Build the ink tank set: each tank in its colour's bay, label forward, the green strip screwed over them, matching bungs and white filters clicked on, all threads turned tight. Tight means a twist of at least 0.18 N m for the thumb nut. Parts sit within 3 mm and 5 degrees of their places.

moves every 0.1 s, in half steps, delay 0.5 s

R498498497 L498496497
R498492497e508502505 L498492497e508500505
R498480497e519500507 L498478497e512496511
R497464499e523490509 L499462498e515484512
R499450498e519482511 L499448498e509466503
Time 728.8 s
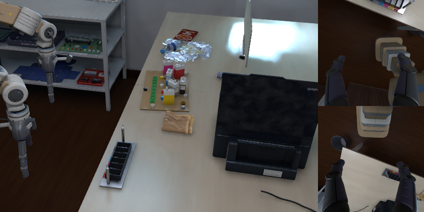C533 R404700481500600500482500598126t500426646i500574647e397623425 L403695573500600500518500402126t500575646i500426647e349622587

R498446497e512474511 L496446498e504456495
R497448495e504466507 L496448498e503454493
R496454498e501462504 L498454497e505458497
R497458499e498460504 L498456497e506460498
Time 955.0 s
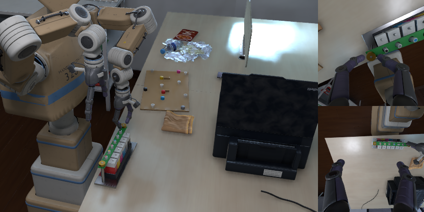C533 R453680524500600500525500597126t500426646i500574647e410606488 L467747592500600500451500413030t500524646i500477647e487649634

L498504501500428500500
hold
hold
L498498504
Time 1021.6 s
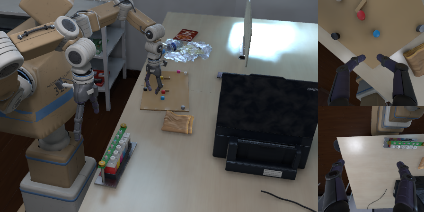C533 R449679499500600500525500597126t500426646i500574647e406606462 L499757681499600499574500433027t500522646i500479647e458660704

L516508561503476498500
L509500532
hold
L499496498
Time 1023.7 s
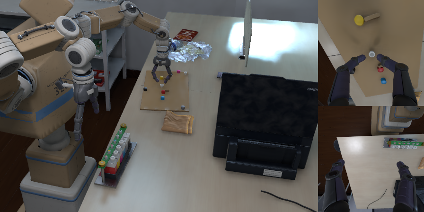C533 R449679499500600500525500597126t500426646i500574647e406606462 L509764717500600500596500470027t500522646i500479647e464665699

hold
L497496499
hold
hold
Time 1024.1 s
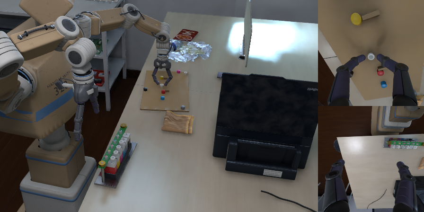C533 R449679498500600500525500597126t500426646i500574647e406606462 L510768716500600500596500470027t500522646i500479647e466668697

L499496498500502500500t500494500i500506500
L499496498500504500500
Lt500494500i500506500
L496496498500502500500t500494500i500506500
L496496498500504500500t500499499i500502499
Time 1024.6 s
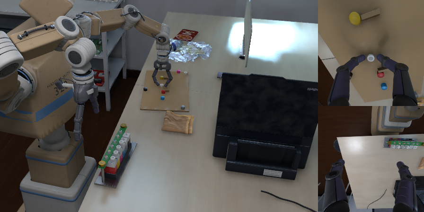C533 R449679498500600500525500597126t500426646i500574647e406606462 L510769716500600500596500470027t500522646i500479647e467669697

Lt500496498i500507497
L499496498500504500500
L498490497499504498500t500495499
L495472484501508497500
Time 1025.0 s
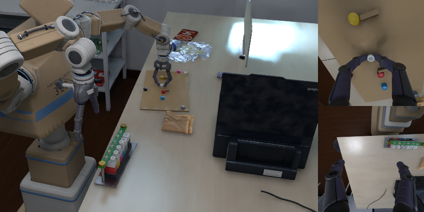C533 R449679498500600500525500597126t500426646i500574647e406606462 L510769716500600500595500469016t500517646i500484647e467669696

L488454467502512499500
L480454437500518500500
L471466411498524501500
L467472395500532500500
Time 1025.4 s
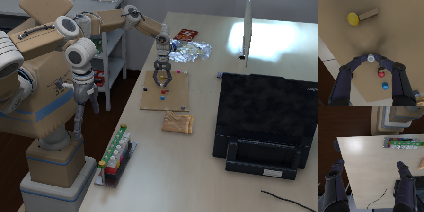C533 R449679499500600500525500597126t500426646i500574647e406606462 L510769716500600500594500466014t500516646i500485647e467669696

L468476392500536500500
L468476392498538501500
L467478390499542503500
L467478395499544503500
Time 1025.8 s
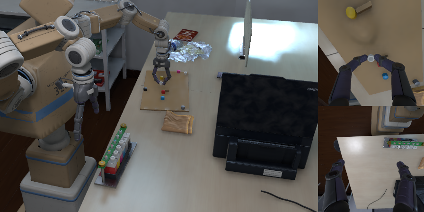C533 R449679499500600500525500597126t500426646i500574647e406606462 L508763710501600500591500458014t500515647i500485647e462663701

L468478392498546501500
L468478392498546501500e541488471
L465478391499548503500e552484459
L467476395499550503500e557484451
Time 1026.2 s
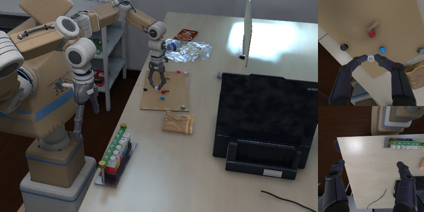C533 R449679498500600500525500597126t500426646i500574647e406606462 L502758687501600500578499437014t500515647i500485647e457661704

L467478395498550501500e557486441
L467478395498548501500
L466476393498550501500
L467476395498550501500
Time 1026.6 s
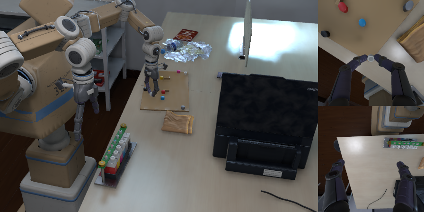C533 R449679499500600500525500597126t500426646i500574647e406606462 L495754665501600501553500415014t500515647i500485647e463660700

L469478394498550501500e553478399
L468478392498550501500e546466384
L469478394500548500500e537466381
L468478396500544500500e526478390
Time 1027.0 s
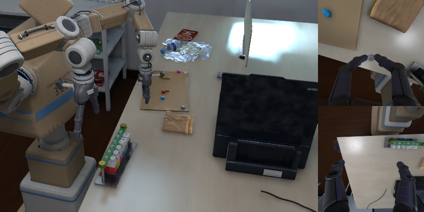C533 R449679498500600500525500597126t500426646i500574647e406606462 L489749643501600501519500402014t500515647i500485647e476656688

L467480395498544501500e514486386
L468486396498542501500
L467492395498540501500
L467498395500536500500
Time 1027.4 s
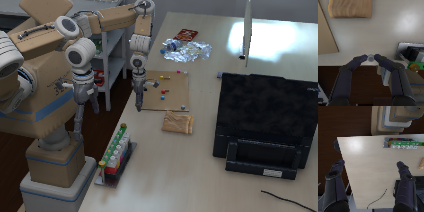C533 R449679498500600500525500597126t500426646i500574647e406606462 L483745620501600500481500402014t500515647i500485647e487651666

L471502400500532500500
L474502416498528501500
L479502438497524499500
L488500467497514499500
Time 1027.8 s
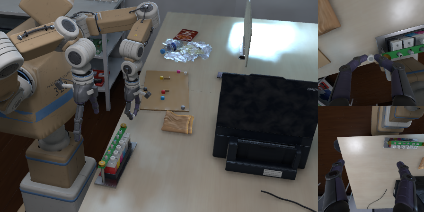C533 R449680498500600500525500597126t500426646i500574647e406606462 L476742598500600500451501413014t500515647i500485647e491647642

L496498491
hold
hold
hold
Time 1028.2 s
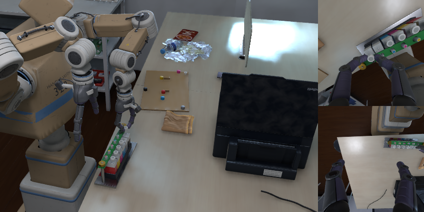C533 R449680498500600500525500597126t500426646i500574647e406606462 L470742577500600501431501427014t500515647i500485647e488648620

hold
L499498506
L500498507
hold
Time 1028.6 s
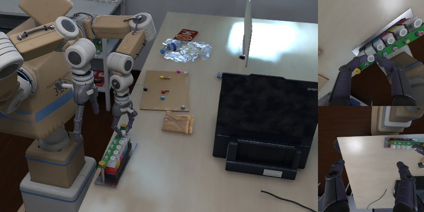C533 R449679498500600500525500597126t500426646i500574647e406606462 L469742572500600500427500432014t500515647i500485647e487649616

hold
hold
hold
hold
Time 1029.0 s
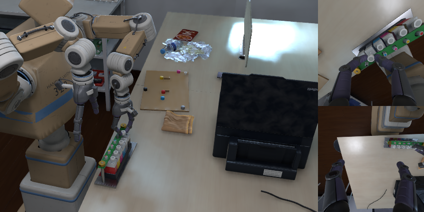C533 R449680498500600500525500597126t500426646i500574647e406606462 L469742572500600500427500432014t500515647i500485647e487649616

hold
L499508503500502500500
L500516500
L500518500
L498516501
L498512501
L499510503
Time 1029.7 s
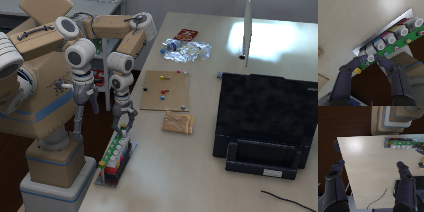C533 R449680498500600500525500597126t500426646i500574647e406606462 L469743572500600500427500432014t500515647i500485647e487649617

L498510504
L497508502
hold
hold
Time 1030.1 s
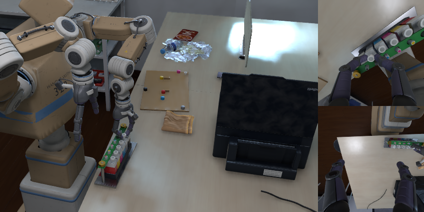C533 R449680498500600500525500597126t500426646i500574647e406606462 L469747572500600500427500432014t500515647i500485647e487652616

L499498503
hold
Li500504499
L498498501500498500500t500499500i500501500
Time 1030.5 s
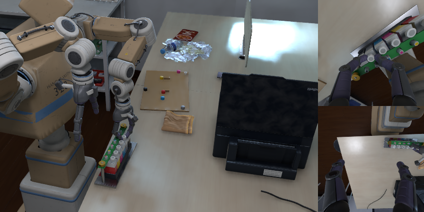C533 R449680498500600500525500597126t500426646i500574647e406606462 L469749572500600500426500432014t500515647i500485647e487653615

L498498501500496500500t500501500i500499500
Lt500504500i500497500
L501492504500496500500t500506500i500495500
L507472515500492500500t500507499i500494499
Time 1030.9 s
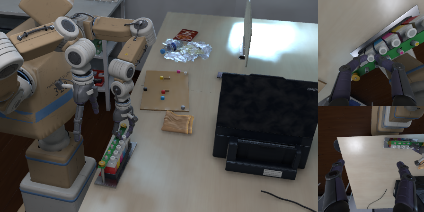C533 R449680498500600500525500597126t500426646i500574647e406606462 L469749572500600500426500432014t500515647i500485647e487654615

L516454528499484498500i500497500
L536464555500470500500t500501500
L554486579500456500500
L564506592500446500500t500499500e517502596
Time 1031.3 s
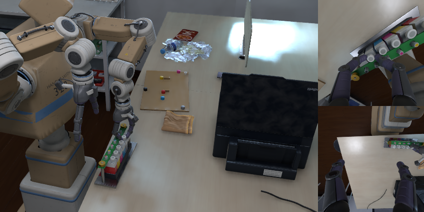C533 R449680498500600500525500597126t500426646i500574647e406606462 L469749572500600500428500431018t500517646i500483647e487654615

L564514592500440500500
L563518590500434500500
L564520592500426500500
L564522592502424499500
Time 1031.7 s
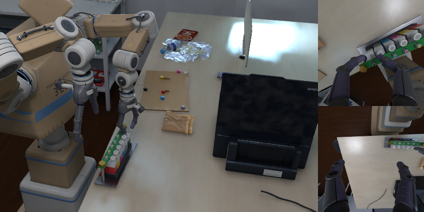C533 R448680498500600500525500597126t500426646i500574647e406606462 L475742580500600500441500420028t500523646i500479647e489649623

L565522593502420499500
L562522591500420500500
L562520588500418500500
L563520590502416499500
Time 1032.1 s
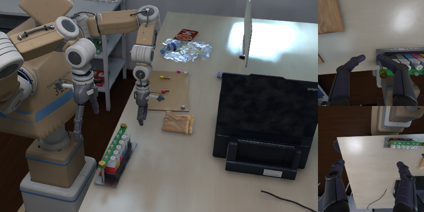C533 R449680498500600500525500597126t500426646i500574647e406606462 L489746599500600499483499402027t500522646i500479647e492651645

L565520589502418499500
L564520587501420497500e488512529
L564520587501422497500
L566520591502424499500
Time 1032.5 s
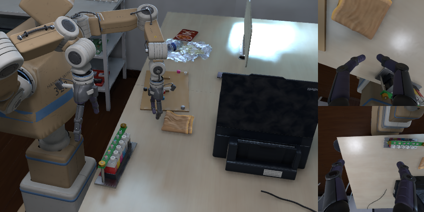C533 R449679498500600500525500597126t500426646i500574647e406606462 L503751619499600499541500409027t500522646i500479647e489656662

L561520587502430499500
L562520588501434497500
L560520585501442497500
L550516570502450499500
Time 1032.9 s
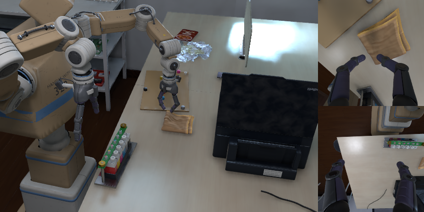C533 R449679498500600500525500597126t500426646i500574647e406606462 L518756638500600500586500449027t500522646i500479647e486660672

L539510549502458499500
L521504525502476499500
L507498507
L499496498501500497500
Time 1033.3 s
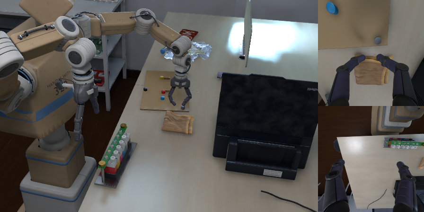C533 R449679498500600500525500597126t500426646i500574647e406606462 L531761658499600499600501498027t500522646i500479647e485664672

L496496498
hold
hold
hold
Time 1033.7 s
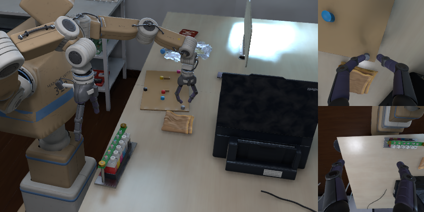C533 R449679498500600500525500597126t500426646i500574647e406606462 L539764667499600500597501522027t500522646i500479647e488671662

L493494497
L491494494
hold
hold
hold
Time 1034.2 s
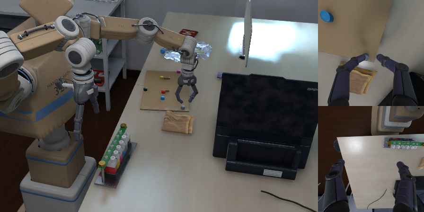C533 R449679498500600500525500597126t500426646i500574647e406606462 L539764667500600500598500522027t500522646i500479647e488671662

B500502500
B498508500
B496518500
B495527500
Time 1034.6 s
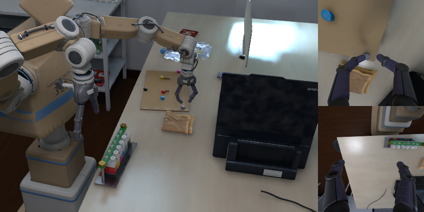C533 R449679498500600500525500597126t500426646i500574647e406606462 L538764666500600500598500522027t500522646i500479647e488670664

B493536500
B492544500
B490551500
B489556500
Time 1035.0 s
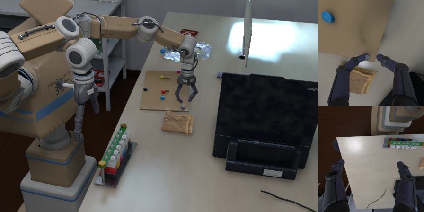C533 R449680500500600501525500597126t500426646i500574647e406606463 L539763668500600500598500522027t500522646i500479647e488671665

B488560500
B488564500
B488563500
B488562500
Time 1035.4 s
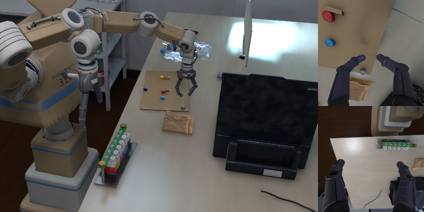C533 R450679517500600500525500597126t500426646i500574647e407606478 L540763685500600500598500522027t500522646i500479647e489671680

B488561500
B489556500
B490552500
B491546500
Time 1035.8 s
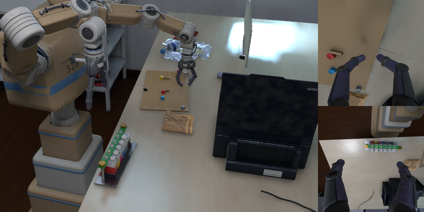C533 R451679544500600500525500597126t500426646i500574647e408606503 L541764711500600500598500522027t500522646i500479647e491670706

B493538500
B495529500
B496520500
B498511500
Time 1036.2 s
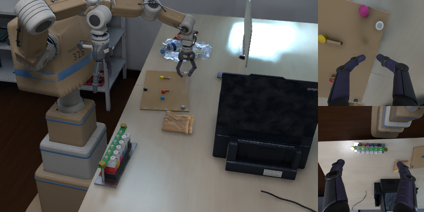C533 R453679569500600500525500597126t500426646i500574647e410606529 L543764737500600500598500522027t500522646i500479647e492671731

hold
hold
hold
hold
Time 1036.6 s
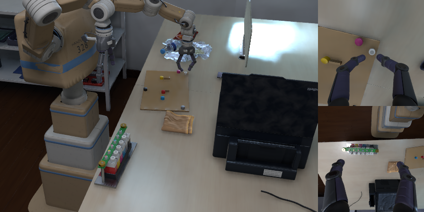C533 R454679584500600500525500597126t500426646i500574647e411606546 L544764752500600500598500522027t500522646i500479647e493670748

L496496501
hold
L496496498
hold
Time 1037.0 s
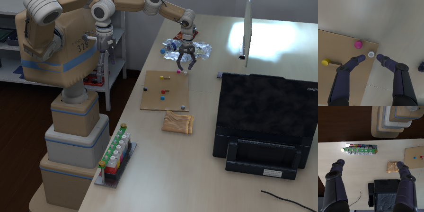C533 R454680585500600500525500597126t500426646i500574647e411606549 L544763753500600500598500522027t500522646i500479647e493670751

hold
hold
hold
hold
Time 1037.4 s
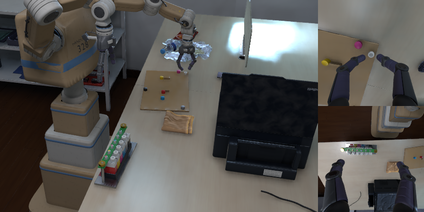C533 R454679586500600500525500597126t500426646i500574647e411606549 L544763753500600500598500522027t500522646i500479647e493670751

L496496501
hold
hold
L494496499
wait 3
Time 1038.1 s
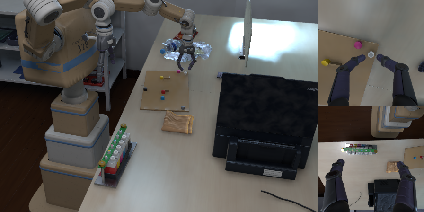C533 R454679586500600500525500597126t500426646i500574647e411606549 L544764753500600500598500522027t500522646i500479647e493671751

hold
hold
L498512497
L498526494
L497526495
L496516498
L496506501
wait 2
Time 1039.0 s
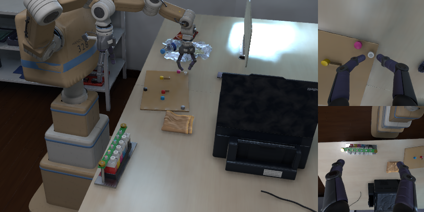C533 R454679586500600500525500597126t500426646i500574647e411606549 L544765753500600499598500522027t500522646i500479647e494672750

L494496499
Lt500495500i500506499
hold
L495496496500502500500i500506500
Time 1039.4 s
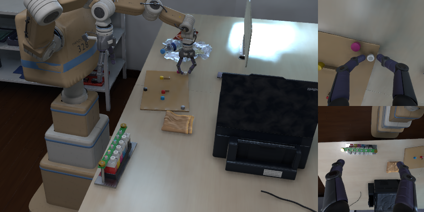C533 R454679586500600500525500597126t500426646i500574647e411606549 L544769753500600500598500522027t500522646i500479647e494676746

L495496496500504500500t500495500i500505500
L494496499t500495500i500504500
L494496499502502499500t500499500i500502499
L494496499502504499500t500498499i500506498
L494496499500504500500
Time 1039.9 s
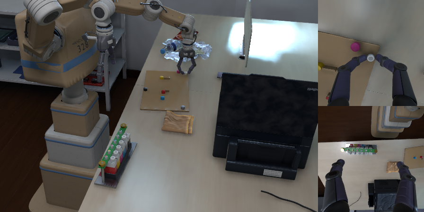C533 R454679586500600500525500597126t500426646i500574647e411606549 L544769753500600500598500522018t500518646i500483646e494676746

L494490499500504500500t500495498i500507498
L486472490500506500500i500506498
L476456475500508500500
L461456447500516500500
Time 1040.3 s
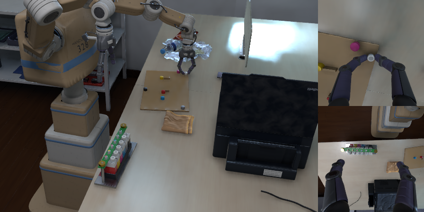C533 R454679586500600500525500597126t500426646i500574647e411606549 L544769752500600500598500519015t500516647i500484647e494676745

L445464423500522500500
L437472410498528501500
L437476407498530501500
L437478407499532503500
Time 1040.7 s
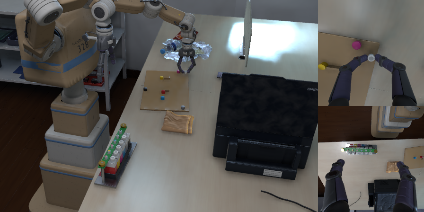C533 R454679586500600500525500597126t500426646i500574647e411606549 L543766751500600500599500516014t500516646i500485647e494673749

L436480408499536503500
L436480408498538501500
L436480408498540501500e519490459
L438478409501540502500e520480446
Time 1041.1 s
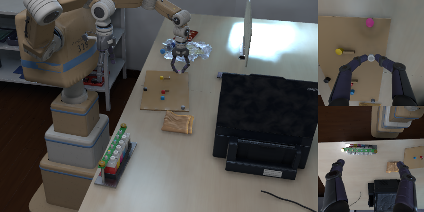C533 R454679586500600500525500597126t500426646i500574647e411606549 L533760735501600500600499499014t500516646i500485647e491666759

L439478411501540502500e521474436
L438480412499540503500e519480433
L438480412498540501500e515476428
Re506498498 L438478409498542501500e511472419
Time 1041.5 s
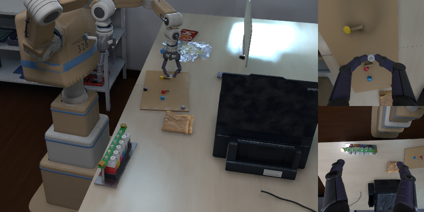C533 R454679586500600500525500597126t500426646i500574647e411606549 L520756716501600500596499473014t500516646i500485647e492664757

L438478409500542500500e507476412
L441480412500538500500e500486412
L439480411498538501500e493474409
L439478413499536503500e486472404
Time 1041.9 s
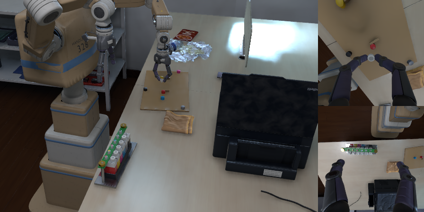C533 R454679585500600500525500597126t500426646i500574647e411606549 L507752697500600500584500446014t500516646i500485647e496660745

L440478415501534502500
L441478412498530501500
L442482418498526501500
L451482429499526498500
